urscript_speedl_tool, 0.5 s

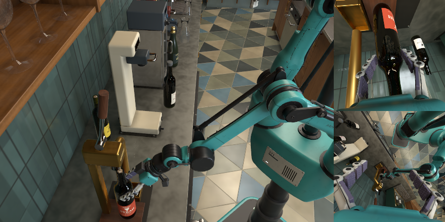R 218 320 866, 0 100 0, 62 0 -79, 116. L -162 930 584, -70 71 -4, 5 -1 -100, 71. Camera 1151, 0 67 74, 100 0 0

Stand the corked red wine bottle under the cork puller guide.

speedl(in_tool([0.000, 0.000, 0.000, 0.00, 0.00, 0.00]), a=5) # right
rq_move(0) # right
speedl(in_tool([0.014, -0.004, 0.034, 0.00, 0.00, 0.00]), a=5) # left
rq_move(120) # left
